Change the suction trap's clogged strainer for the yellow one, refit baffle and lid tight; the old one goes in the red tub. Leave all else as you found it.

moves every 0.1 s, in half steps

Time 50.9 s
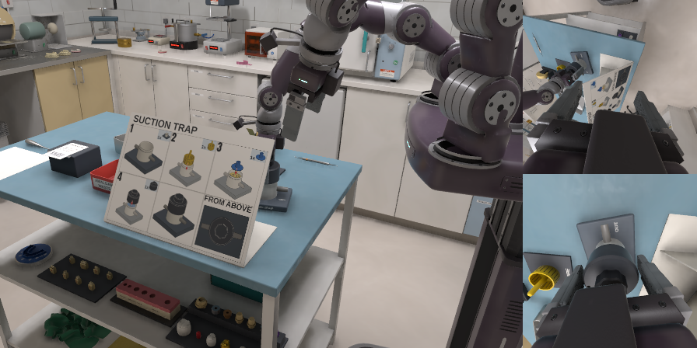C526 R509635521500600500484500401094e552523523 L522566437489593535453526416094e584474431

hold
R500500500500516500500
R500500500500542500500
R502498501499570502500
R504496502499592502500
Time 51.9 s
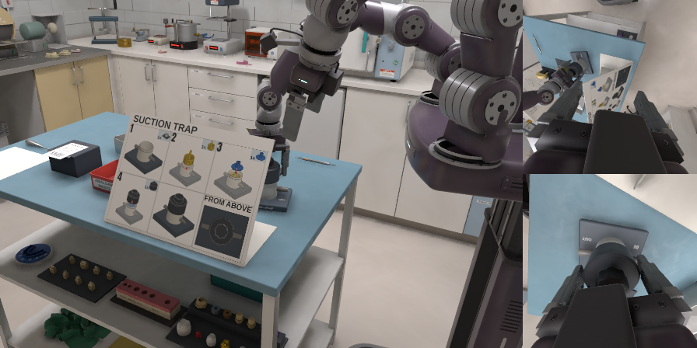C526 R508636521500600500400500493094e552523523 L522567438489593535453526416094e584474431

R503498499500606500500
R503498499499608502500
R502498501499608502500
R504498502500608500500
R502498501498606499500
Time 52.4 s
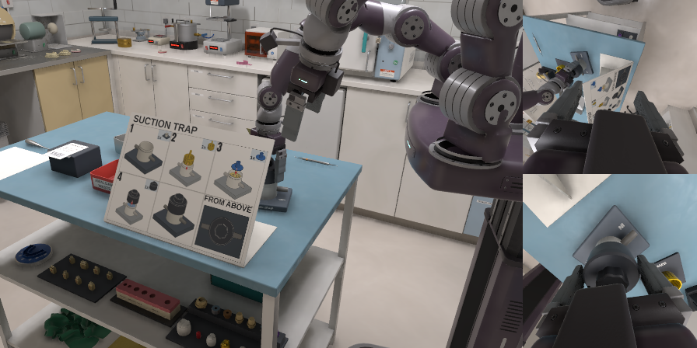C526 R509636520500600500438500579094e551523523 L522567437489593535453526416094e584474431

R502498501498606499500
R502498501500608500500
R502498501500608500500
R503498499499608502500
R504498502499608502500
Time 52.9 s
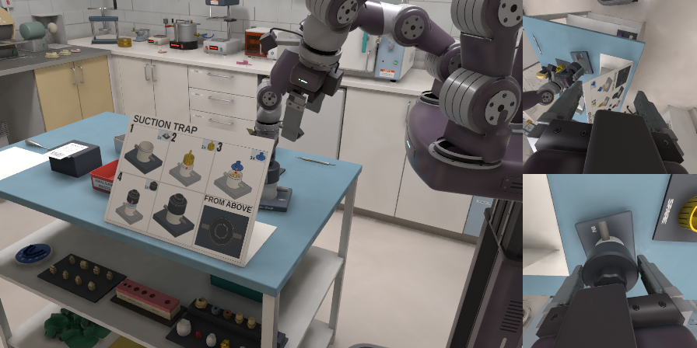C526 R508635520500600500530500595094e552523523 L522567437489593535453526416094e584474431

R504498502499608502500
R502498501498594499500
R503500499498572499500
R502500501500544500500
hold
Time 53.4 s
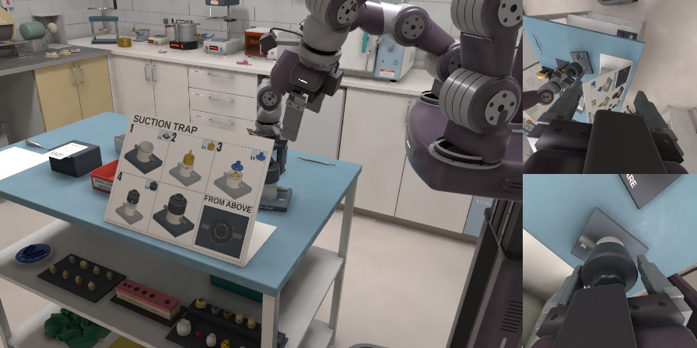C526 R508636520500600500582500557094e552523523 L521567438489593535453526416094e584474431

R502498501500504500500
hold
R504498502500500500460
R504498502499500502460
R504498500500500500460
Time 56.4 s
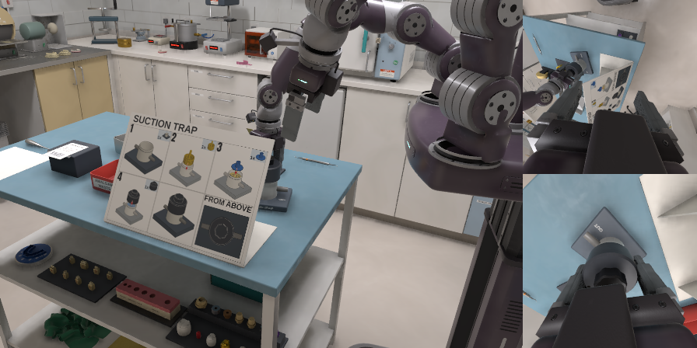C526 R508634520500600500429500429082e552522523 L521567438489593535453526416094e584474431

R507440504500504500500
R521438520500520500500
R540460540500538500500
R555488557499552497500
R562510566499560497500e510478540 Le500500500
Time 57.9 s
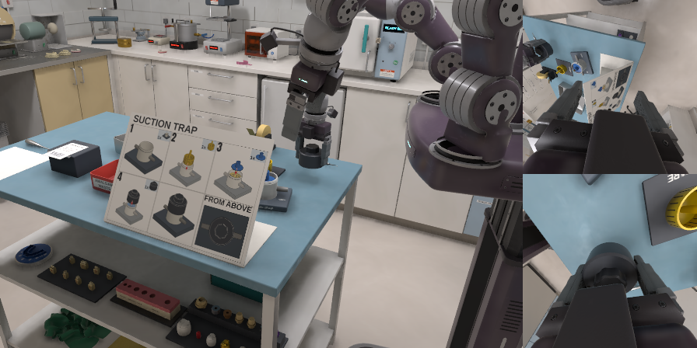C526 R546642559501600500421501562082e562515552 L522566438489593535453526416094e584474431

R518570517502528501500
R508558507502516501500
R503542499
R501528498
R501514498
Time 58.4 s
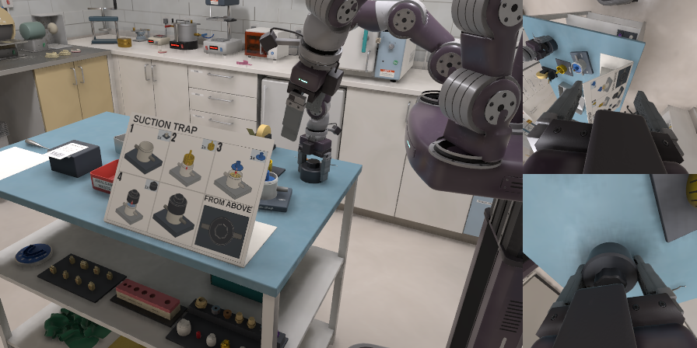C526 R547654561501600500428500569082e559528556 L522566438489593535453526416094e584474431

hold
hold
hold
R502502501500500500512
hold
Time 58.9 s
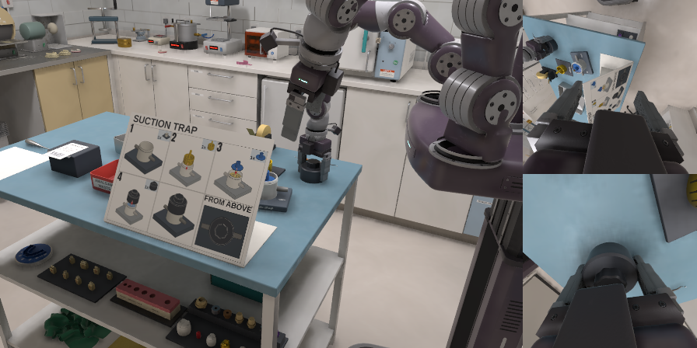C526 R547654561501600500428501570093e559528556 L522567438489593535452526416094e584474431

hold
hold
R501482498
R503450499
R501420498
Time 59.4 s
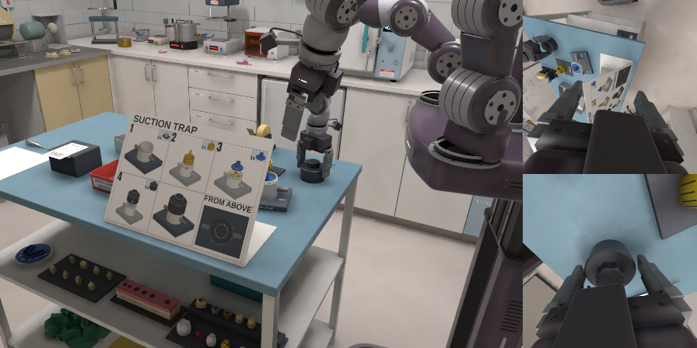C526 R547650561501600500428500569094e560524555 L521566438489593535453526416094e584474431

R501400498
R488400484500508504460
R466414461502518513460
R445440438501530519460
R429468421499538522475
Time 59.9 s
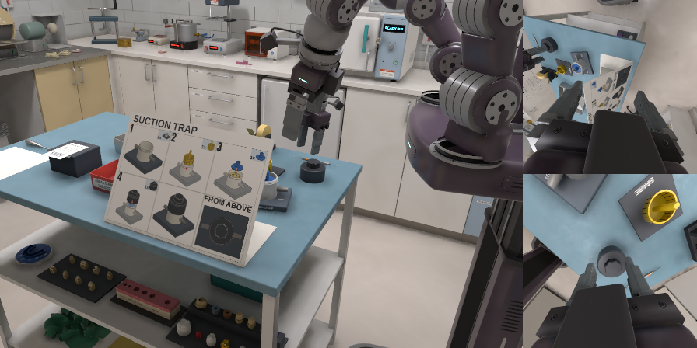C526 R541628554492600502437493578052e567505545 L522566438489593535453526416094e584474431

R422486412496542525500
R422490410489544528500
R421488407484546530500e516518438 Le498500499
R422486405479546530500e533530438 Le500498500
R426484410477544526500e537534449 Le496500498
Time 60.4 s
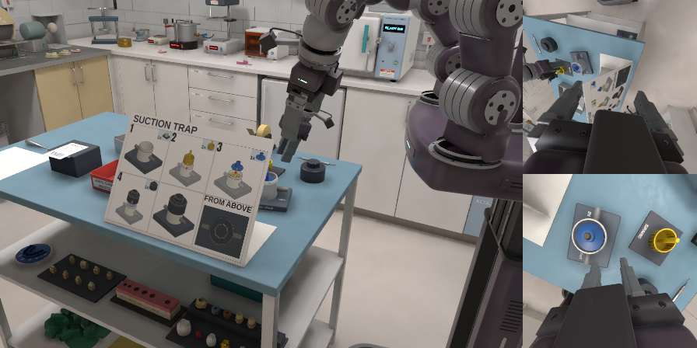C526 R520626532470595502475490596036e567508530 L521567438489593535453526416094e584474431

R436486424476538523500
R455490448482526516500
R478492474491512509500
R493496492
hold
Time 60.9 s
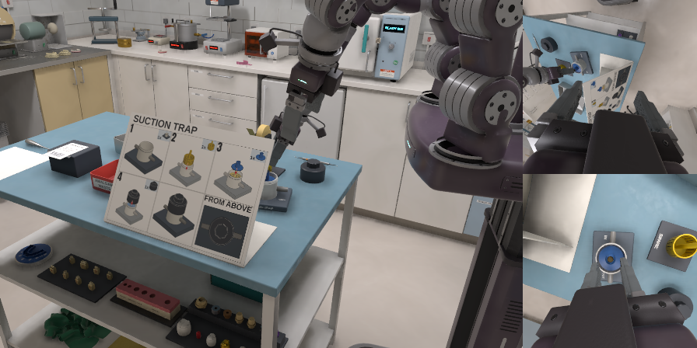C526 R511625521459591498495500600036e570512524 L521567438489593535453526416094e584474431

hold
R494518499
R485538499
R486546501
R490540501
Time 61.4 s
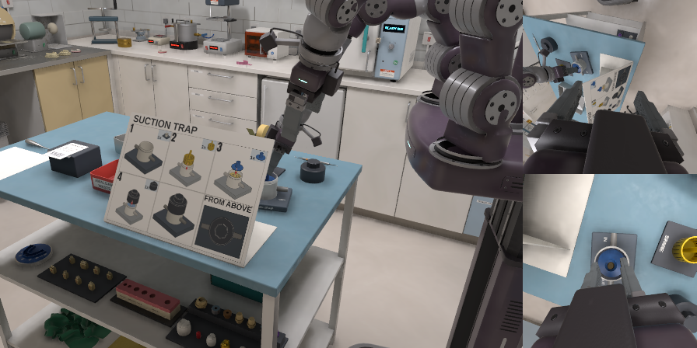C526 R508632521459591498495500600036e568519524 L521567438489593535453526416094e584474431

R496528500499500502500
R500518500
R502508501
hold
hold
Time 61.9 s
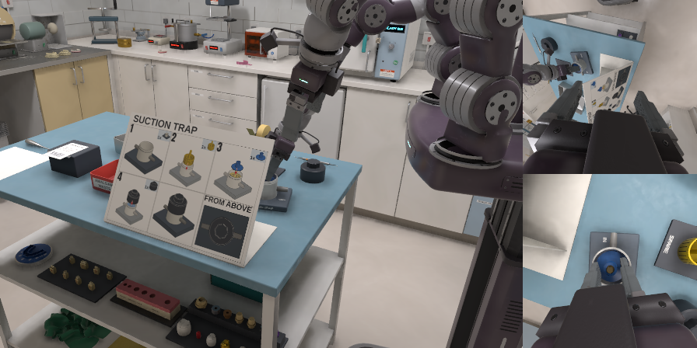C526 R507636521459591498495500600036e568524524 L522566438489593535453526416094e584474431

R502498501500500500464
R502498501
hold
hold
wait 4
R502470501
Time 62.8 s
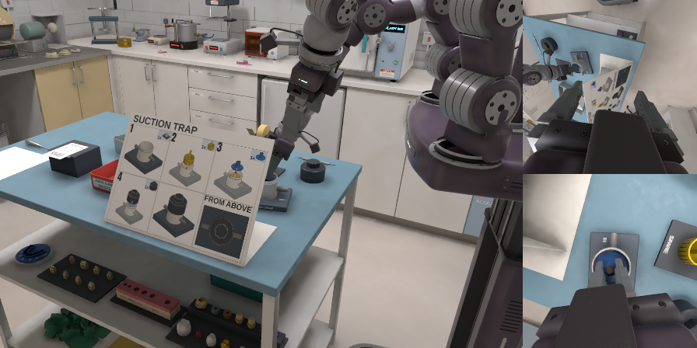C526 R507636521459591498495500600020e568524524 L522567438489593535453526416094e584474431

R504440502
R508424502
R520430504500502500500
R552464513
R585504519500504500500
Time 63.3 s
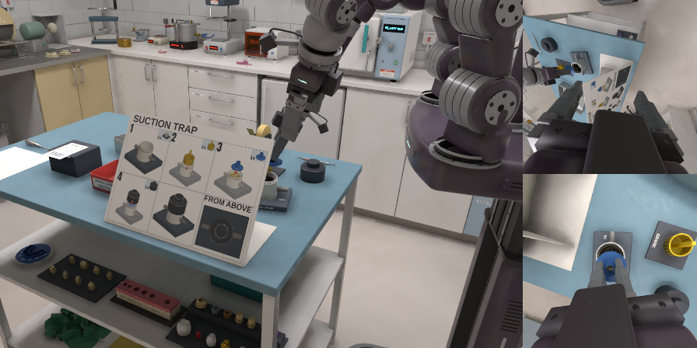C526 R514622522458591498496500600020e573510524 L521567437489593535453526416094e584474431

R606532523500506500500
R607538526501506498500
R580534521501506498500
R548526512
R532522508
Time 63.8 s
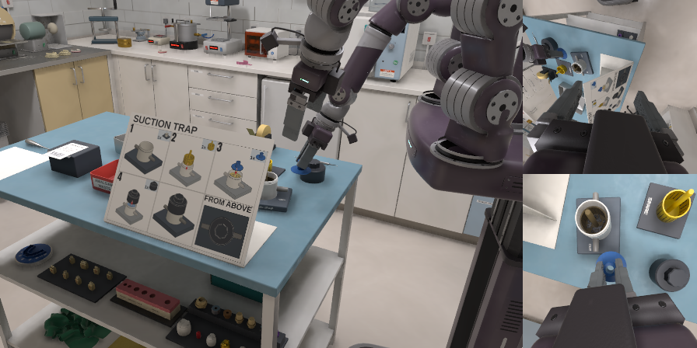C526 R534630526459591501500499600020e593518526 L522566438489593535452526416094e584474431

R528520506498502499500e491500504
R528518506e486498504 Le498498499
R532520504e488502505
R534534505500502500500e478512504 Le500502500
R532558508e458532502
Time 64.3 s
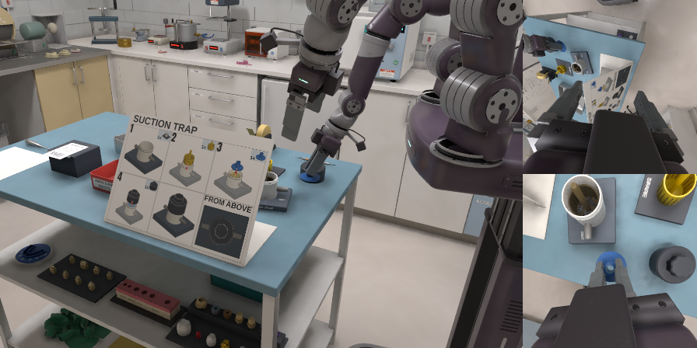C526 R541637528459591501502500600020e590518527 L522566438489593535453526416094e583473430

R527576508500502500500e443550505
R516570504e444552506
R506554501e456544501
R502536501
R502522501
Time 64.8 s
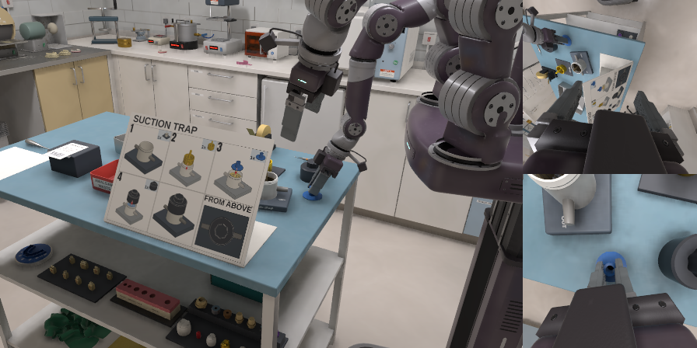C526 R544652528459591501503501600020e578530528 L521567438489593535453526416094e584474431

hold
hold
hold
R503502499500500500518 L506506522496518503460
L512512541494540506460
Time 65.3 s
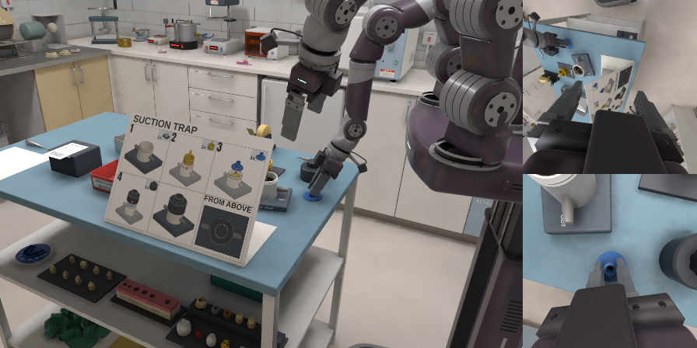C526 R544652528459591501503500600025e578531528 L522567439490593535449525418094e584474431

R502502501 L518518560492562511460
L519522570487578516470
L522526578484588521500
R502494501 L521526579483590523500
R502470501e498470499 L521526579485592524500
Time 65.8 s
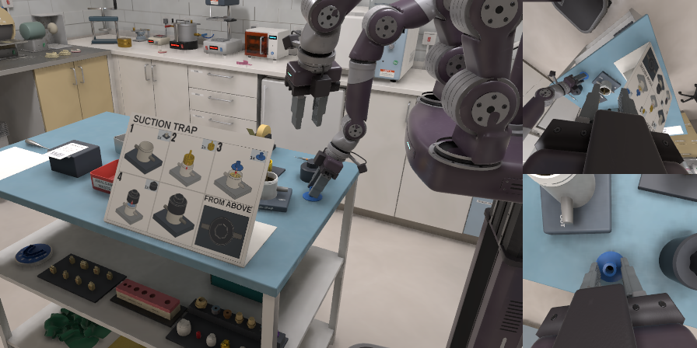C526 R544652528459591501503500600038e578531528 L526574457497596526405506468035e582475436

R502440501e502442501 L520526577485592524500e489496517
R496416507500502500500 L515528577486592526500
R489408517500506500506 L513532577486592526500
R467416536501512498500 L508532577487590527500
R449438556499518497500 L504536577488588526500
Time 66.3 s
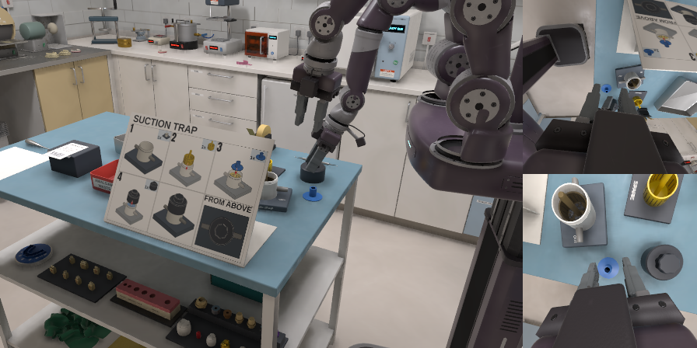C526 R539632534459591503508500600044e582514530 L530583479491598515418484555035e578476446

R434460571499520497500 L497542576489586524500
R428476579501520498500 L491546575490582522500
R426486583500520500500 L486550572491578520500
R428492582502518501500 L482550567492574519500
R427498583501516503500 L480554562491572516500
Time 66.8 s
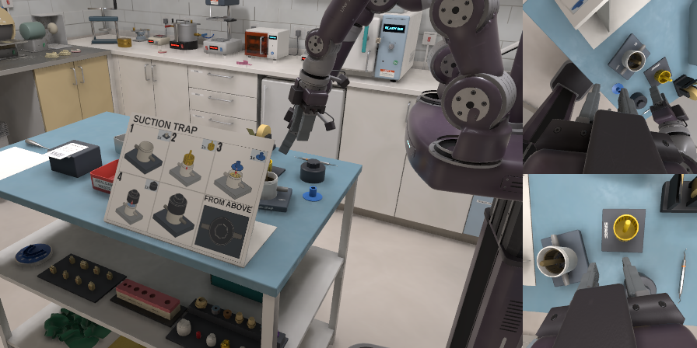C526 R520628553461592510525500597044e577513538 L527596497484598514477482596035e570483460

R431502581503516504500e447520544 L476556557491570516500e475526534
R441504571502512505500e448516542 L471560553492568514500e456552551
R457504554503508504500e461514534 L466562550491564513500e453556549
R476498532 L464562546493562517500e455558546
R493498512 L461562543497560521500e459560537
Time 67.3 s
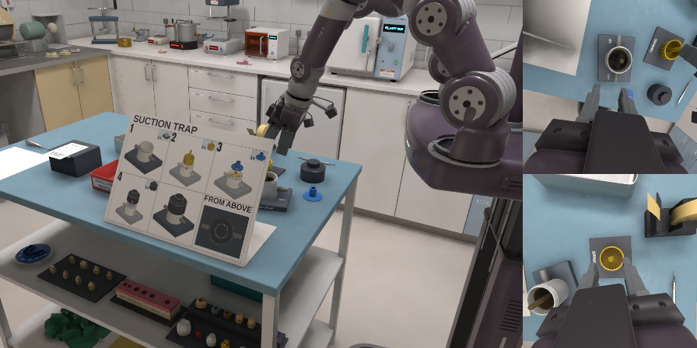C526 R508629567460591513532500595044e566517547 L518612511481597517537491593035e559497473

L460556540502554526500e465556531
L462552536504548530500e470552527
L468540530506538526500e474544522
L475530521505528521500e480534516
L486516508502514513500e488518509
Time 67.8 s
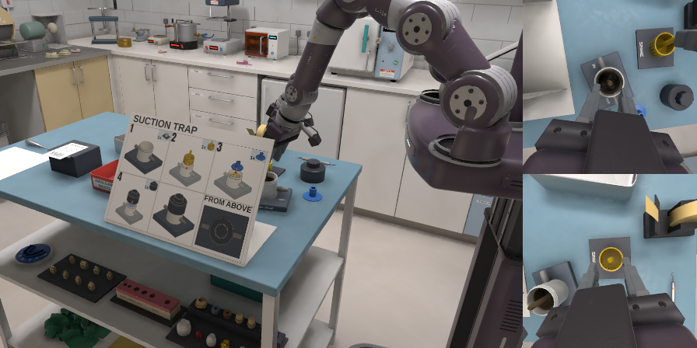C526 R508629567460591514532500595044e567517547 L510624519470591528568499574035e552509480

hold
L501496498
hold
hold
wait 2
R500498496
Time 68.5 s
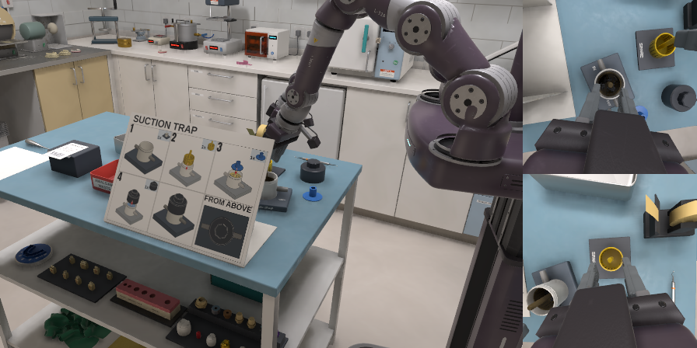C526 R508629567460591514532500595044e566517547 L510624519469591529568500574035e552509480

L504498497
hold
hold
hold
L496518507502502501500
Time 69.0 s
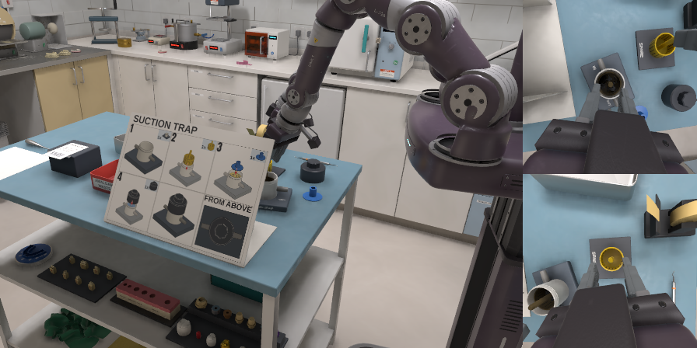C526 R508629566460591514532500595044e566517547 L510624519469591529568500574035e552509480

L492538514
L491544513
L493538508
L498528504
L503518499
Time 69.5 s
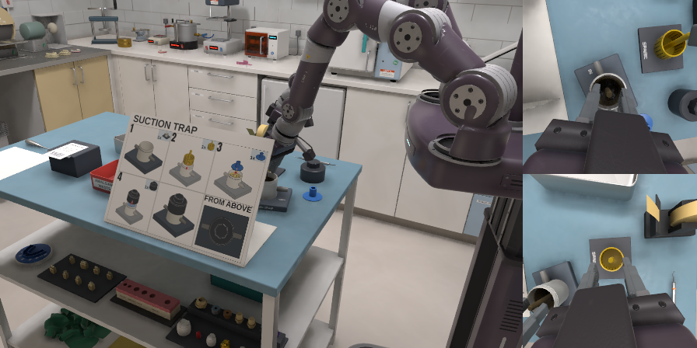C526 R508629567460591514532500595044e567517547 L508634522469590529568500573035e548518483

L501506498
hold
hold
L503500499500500500466
hold
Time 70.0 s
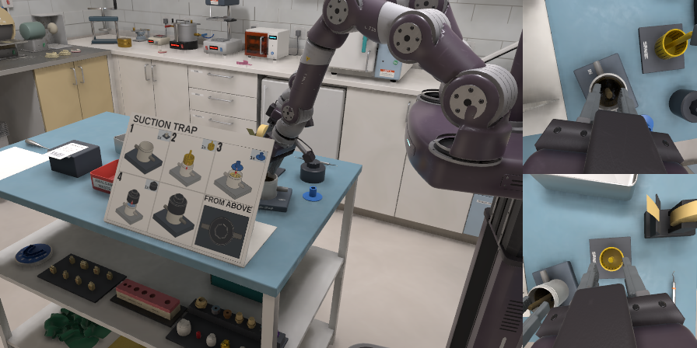C526 R508629566460591514532500595044e566517547 L508634522469590529568500573033e548519484

hold
hold
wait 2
R496518500
R487540502
R487546502e472542510 L501498498e500504500
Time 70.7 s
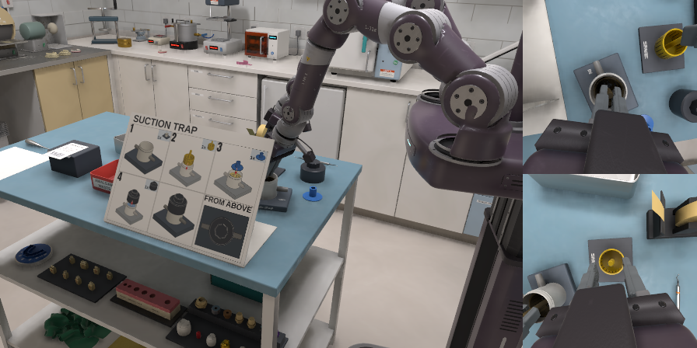C526 R506634567460591513532500595044e565521547 L508635522469590529568500573011e548520484

R492538502
R497528501
R500518500
R501506498
R501500498
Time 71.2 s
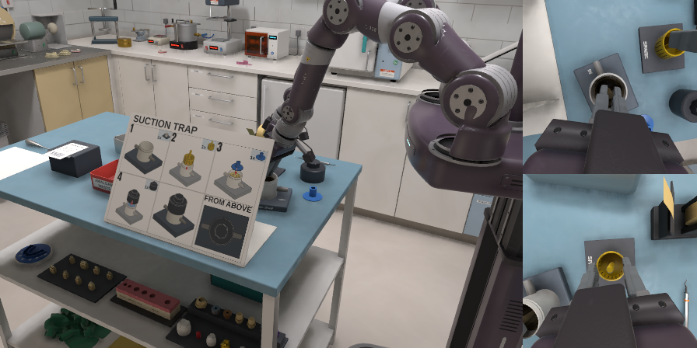C526 R506640567460591514532500595044e561527548 L508635522469590529568500573011e548519484

hold
R501498498500500500460
R501498498500500500460
R501498498499500502470
hold
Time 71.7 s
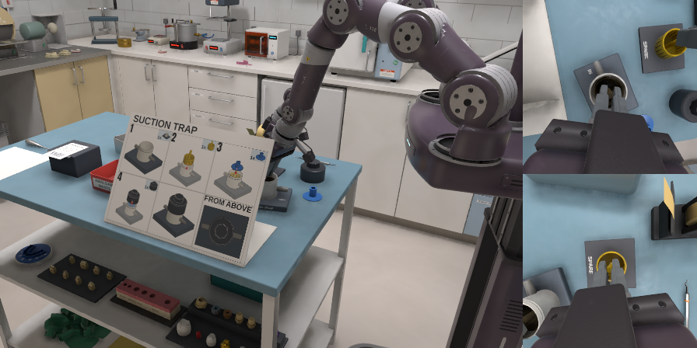C526 R505640567460591514532500595011e561527548 L508635522469590529568500573011e548520484

hold
R501498498500500500500
hold
hold
L501470498
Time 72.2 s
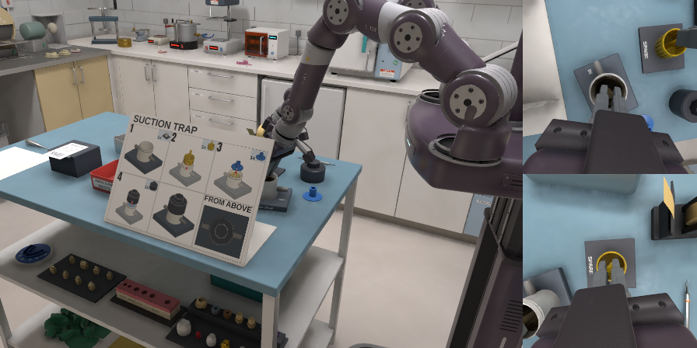C526 R505640567460591514533500595011e561527548 L508634522469590529568500573011e548520484

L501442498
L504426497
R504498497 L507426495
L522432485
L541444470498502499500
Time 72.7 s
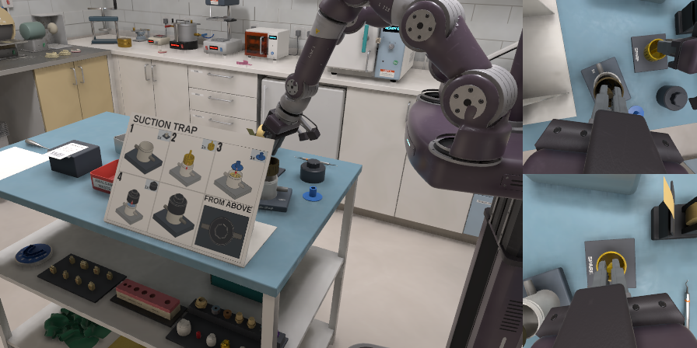C526 R505640567459590514533500595011e561527548 L510617520469590530568500573011e554506479

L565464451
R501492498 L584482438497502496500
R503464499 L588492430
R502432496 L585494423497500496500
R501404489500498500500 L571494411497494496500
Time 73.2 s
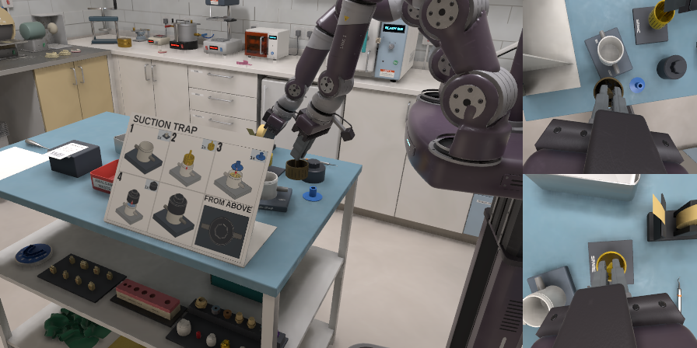C526 R506631567459590514532500595011e563522548 L530612503470591529569500573011e562494471

R503396474500496500500 L550494400496488498500
R503414440498488499500 L522494392496480498500
R501444405499480497500 L500494386496470498500
R501476385500474500500 L482496386499464497500
R502496376500472500500 L471496391498462499500
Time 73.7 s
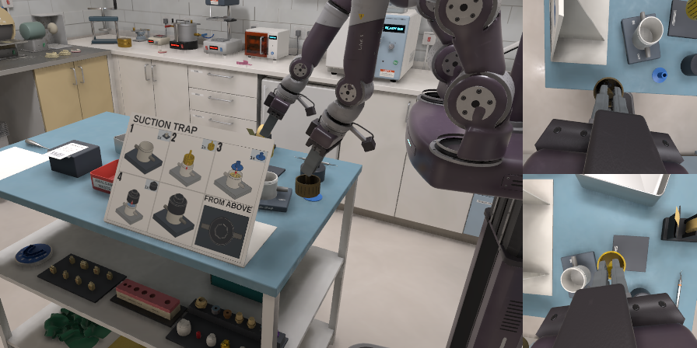C526 R506616551458590509520500598011e569507538 L532611478467592522553499585011e562489458

R504506375498470499500 L469496394498460499500
R505506373498470499500 L469494397497460501500
R506504385498474499500 L474494409497466501500
R504502404499478502500 L479496425496472500500
R503500440499486502500 L487496457498482499500
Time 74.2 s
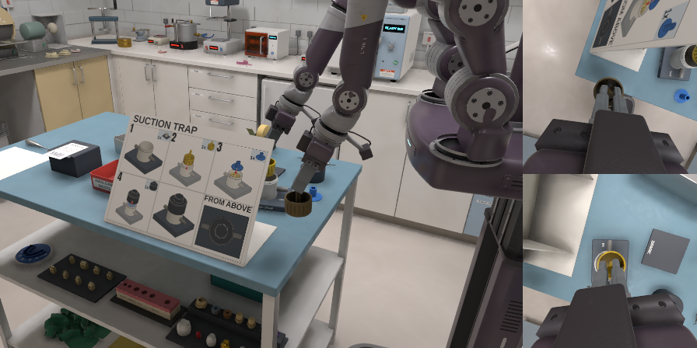C526 R507618524458591499497500600011e569507525 L524610454463592510525499597011e558488445

Re504504488 L495498484e522506489
hold
hold
R503498499
hold
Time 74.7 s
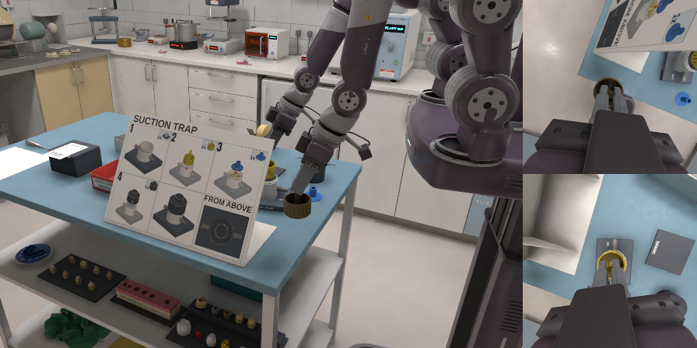C526 R507618520457590498495500600011e570508524 L523610452463592509522500598011e561489443

hold
hold
hold
L504498502
R504498502e519514503 L504498502e497500501
Re519514503 L504498502
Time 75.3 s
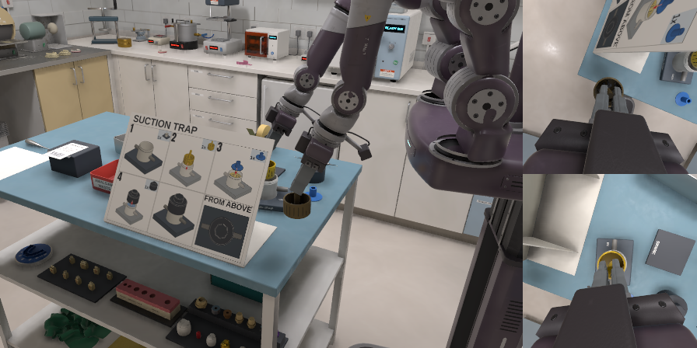C526 R507618520457590498495500600011e571508524 L523610452463592509522499598011e561489443

hold
L502496501
hold
R502500501501500498500
R504504502500500496500
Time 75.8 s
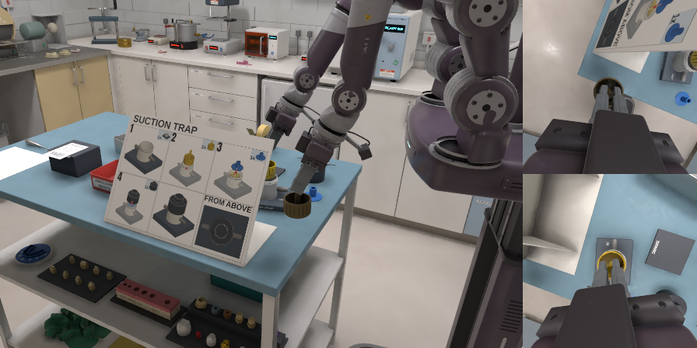C526 R507618521458591498495500600011e572509524 L523610453463592509522499598011e561489444

R504512502
R503518499
R503526499
R502534501
R504538502e470522497 Le498500499
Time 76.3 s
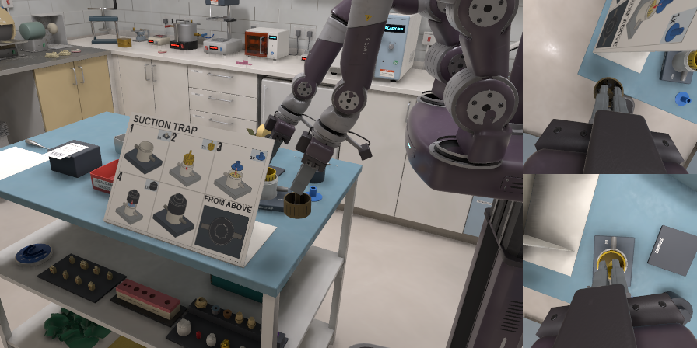C526 R507625521460591498495500600011e569514524 L523610453463592509522499598011e561489444

R503536499e467518498
R503530499500500500500e476518498
R503524499e487518500
R503512499e493512501
R504504500e497504501
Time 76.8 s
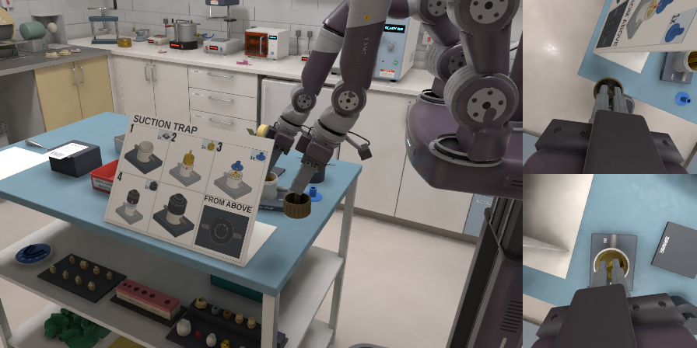C526 R507632521460591498495500600011e564518524 L523610453463592509522499598011e561489444

hold
hold
hold
R500498500500500500524
hold
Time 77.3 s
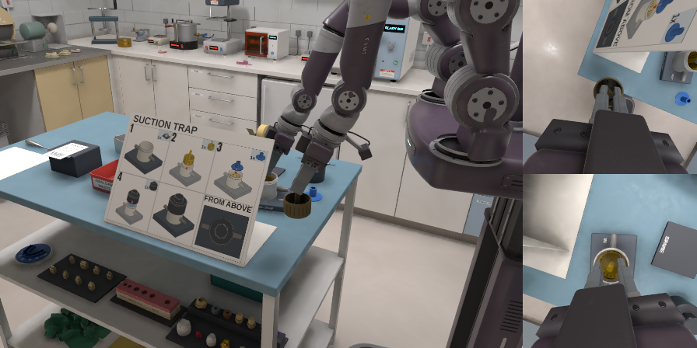C526 R507632521460591498495500600035e564518524 L523610453463592509522499598011e561489444

hold
hold
R503482499
R503454499
R519438503500500500509e523446503 Le502500501
R547442510501502498500
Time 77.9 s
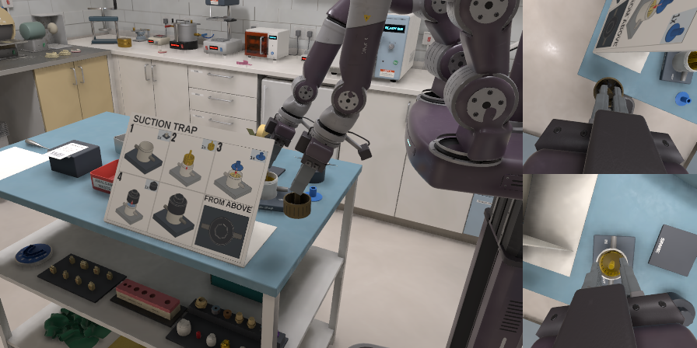C526 R507626521459591498495500600035e567511524 L523610453463593509522499598011e561489444

R576466516499504497500
R596496520500504496500
R605524521500504496500e531496510
R603542520499504497500e519512510
R594558519500506500500e506532510 Le503500499
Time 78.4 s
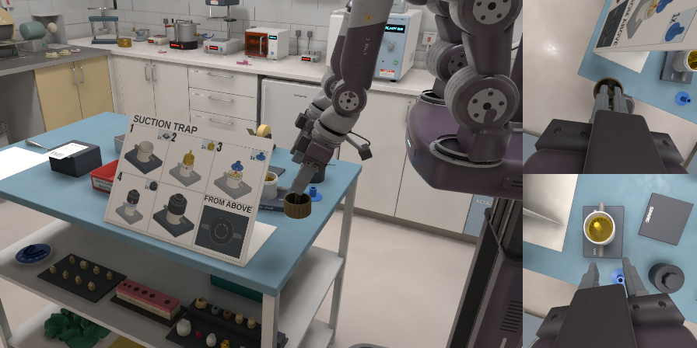C526 R531625525461592499498500600044e576506526 L524610453463593509522499598011e562489443

R582570517501506503500
R568570514501506503500
R550558509501504503500
R531538506
R515516501499502502500
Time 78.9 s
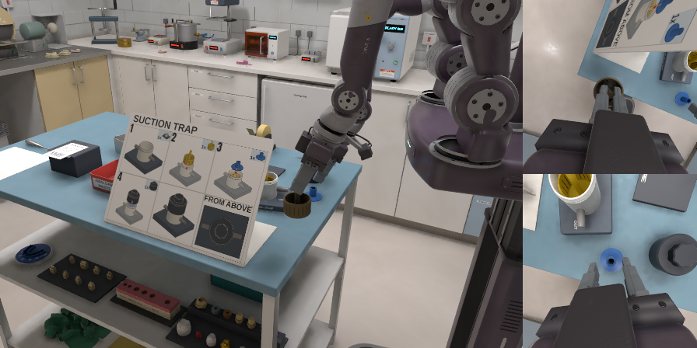C526 R546640528459591501502500600044e572518528 L523610453463593509522499598011e561489443

R506502501
hold
hold
R496520500
R489542499500498500500
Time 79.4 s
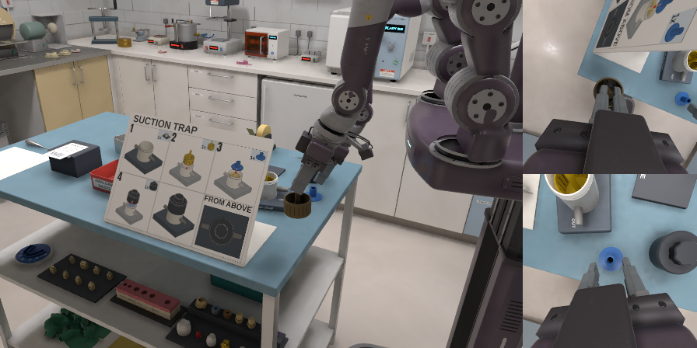C526 R547641528459591501503501600044e571520528 L523610453463592509522499598011e561489443

R489548499
R493538501
R497528501
R500518500
R503508499
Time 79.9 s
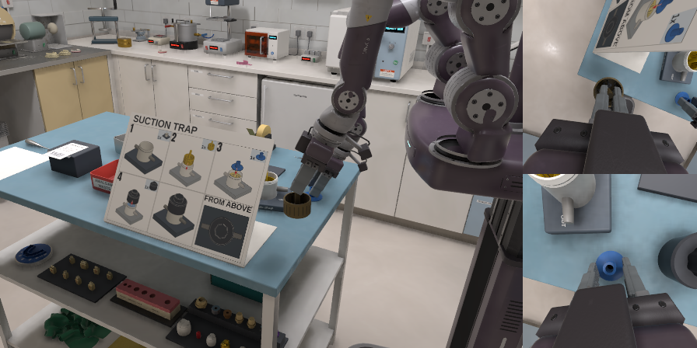C526 R544652528459591500502501600044e567530528 L523610453463592509522499598011e562489443

hold
hold
R500498500502500501460
R500498500502500501460
R502498501500500500461
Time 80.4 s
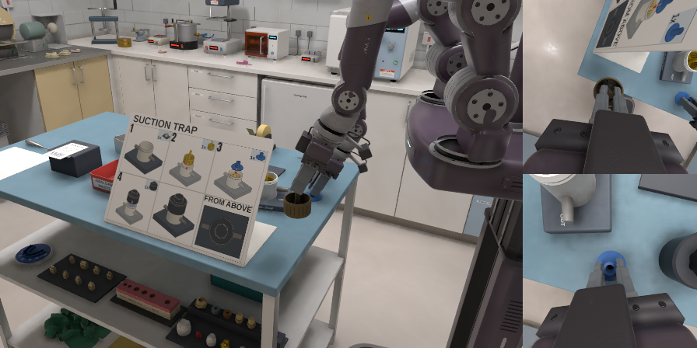C526 R544652528459591501502500600024e567530528 L523610453463592509522499598011e561489443

hold
hold
hold
R503466499
R501430498
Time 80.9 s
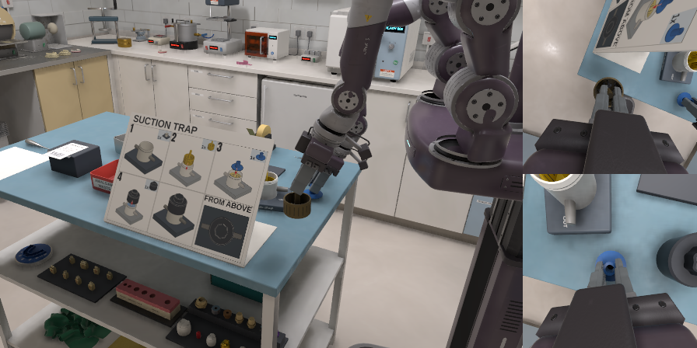C526 R544648529459591501502500600020e568528528 L523610453463593509522499598011e561489443

R499402497
R495392497
R475392496500498500500
R453402490500496500500
R424422484500494500500
